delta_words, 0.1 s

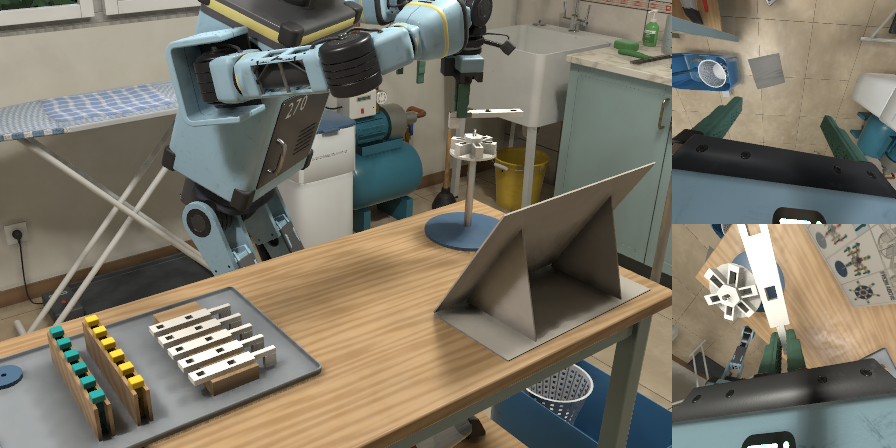R 256 444 1502, -1 100 0, 12 1 -99, 9. L 214 532 2173, 0 100 0, -41 0 91, 110. Base. Camera 770, 0 42 91, 100 0 0

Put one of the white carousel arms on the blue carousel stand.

R right 40 up 13 away 48 ccw 13 tipright 1 close 8 L right 0 tipaway 0 B500500500
